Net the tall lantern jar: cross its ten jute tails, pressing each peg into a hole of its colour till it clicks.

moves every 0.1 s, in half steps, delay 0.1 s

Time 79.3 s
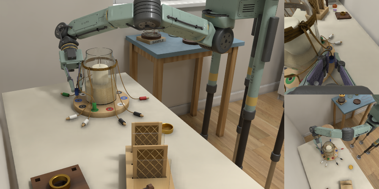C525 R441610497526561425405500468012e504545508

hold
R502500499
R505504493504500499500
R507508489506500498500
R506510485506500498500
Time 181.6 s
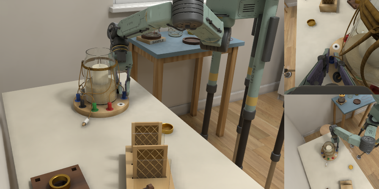C525 R484614501512571431401502484012e534538482

R498502501503500500506
hold
hold
R501498502
R499492511
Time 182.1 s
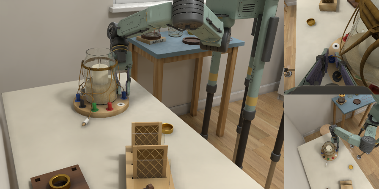C525 R484614501512572431401502484018e534538482

R497484522
R494478541504500502500
R496476554511500501500e488500507
R514478570527500505500
R527482583542504505508
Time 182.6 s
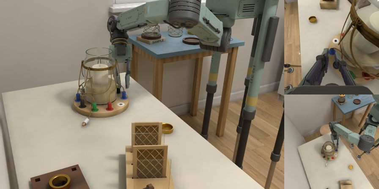C525 R483610510511576436401502485018e532537484

R498482588552518505500
R452482588555528505500
R409488571545512505500
R383496548528486503500
R374502520517458502500
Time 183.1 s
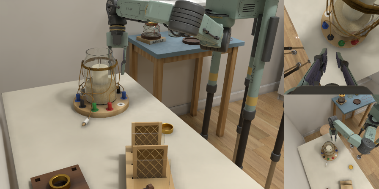C525 R473605531502595470400501495026e533543480

R374502497511438504500
R382502473509424505500
R394504459507420505500
R412504447502420506500
R425504440501418504500
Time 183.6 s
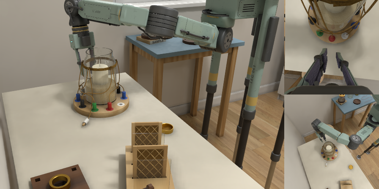C525 R442606525515598485424501435026e513549493

R435504429501416504500
R448504424499418506500
R460504420499418506500
R469504415499416506500
R481506411498416504500
